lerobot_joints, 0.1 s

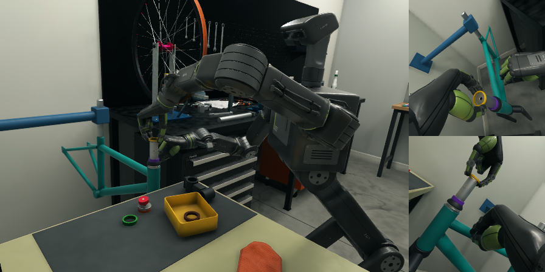R joints 14 31 -28 117 -164 29 -160, 526 -93 18, 62 36 -69, 61 33 72, 0, tips 14 41 124, 21 51 126, 4 50 125, -12 51 122, -28 53 109. L joints 117 22 -113 96 89 -47 44, 526 -4 132, 1 0 -100, -82 57 -1, 29, tips 16 -24 125, 24 -68 126, 7 -68 126, -10 -42 57, -22 -41 53. Torso joints 348. Base. Camera 414 896 414, -6 -96 -28, -100 4 6
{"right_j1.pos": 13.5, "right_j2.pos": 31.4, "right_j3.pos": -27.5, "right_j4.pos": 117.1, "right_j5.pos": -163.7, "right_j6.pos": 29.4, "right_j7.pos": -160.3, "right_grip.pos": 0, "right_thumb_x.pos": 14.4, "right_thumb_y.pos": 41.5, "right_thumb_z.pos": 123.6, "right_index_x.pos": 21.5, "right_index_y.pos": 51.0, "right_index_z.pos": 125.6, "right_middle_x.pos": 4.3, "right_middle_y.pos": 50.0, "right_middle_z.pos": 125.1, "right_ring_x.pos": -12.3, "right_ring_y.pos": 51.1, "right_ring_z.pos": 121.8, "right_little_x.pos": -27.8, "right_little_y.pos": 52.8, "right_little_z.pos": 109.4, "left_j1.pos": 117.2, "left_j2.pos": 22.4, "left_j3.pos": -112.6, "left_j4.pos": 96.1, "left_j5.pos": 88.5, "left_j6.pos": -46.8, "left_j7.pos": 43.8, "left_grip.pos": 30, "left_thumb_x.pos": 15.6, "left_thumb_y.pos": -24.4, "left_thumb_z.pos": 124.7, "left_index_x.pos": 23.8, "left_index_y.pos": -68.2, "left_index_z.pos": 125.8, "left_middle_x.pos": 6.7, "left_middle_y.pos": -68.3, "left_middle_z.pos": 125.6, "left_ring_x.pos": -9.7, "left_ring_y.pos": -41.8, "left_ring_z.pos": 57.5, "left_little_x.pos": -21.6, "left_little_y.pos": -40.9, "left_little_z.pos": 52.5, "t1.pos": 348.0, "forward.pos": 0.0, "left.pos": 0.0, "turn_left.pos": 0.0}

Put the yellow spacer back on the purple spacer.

{"right_j1.pos": 13.5, "right_j2.pos": 31.4, "right_j3.pos": -27.5, "right_j4.pos": 117.1, "right_j5.pos": -163.7, "right_j6.pos": 29.4, "right_j7.pos": -160.3, "right_grip.pos": 0, "right_thumb_x.pos": 14.6, "right_thumb_y.pos": 43.6, "right_thumb_z.pos": 123.0, "right_index_x.pos": 20.7, "right_index_y.pos": 48.1, "right_index_z.pos": 124.6, "right_middle_x.pos": 4.4, "right_middle_y.pos": 49.4, "right_middle_z.pos": 124.7, "right_ring_x.pos": -12.3, "right_ring_y.pos": 51.2, "right_ring_z.pos": 121.8, "right_little_x.pos": -27.6, "right_little_y.pos": 53.5, "right_little_z.pos": 109.4, "left_j1.pos": 117.0, "left_j2.pos": 22.4, "left_j3.pos": -112.7, "left_j4.pos": 96.2, "left_j5.pos": 88.1, "left_j6.pos": -46.6, "left_j7.pos": 44.1, "left_grip.pos": 15, "left_thumb_x.pos": 16.5, "left_thumb_y.pos": -34.5, "left_thumb_z.pos": 122.7, "left_index_x.pos": 23.2, "left_index_y.pos": -63.1, "left_index_z.pos": 124.6, "left_middle_x.pos": 6.7, "left_middle_y.pos": -63.3, "left_middle_z.pos": 124.2, "left_ring_x.pos": -9.8, "left_ring_y.pos": -41.2, "left_ring_z.pos": 58.0, "left_little_x.pos": -20.8, "left_little_y.pos": -40.1, "left_little_z.pos": 53.1, "t1.pos": 348.0, "forward.pos": -0.2, "left.pos": -0.1, "turn_left.pos": 0.0}
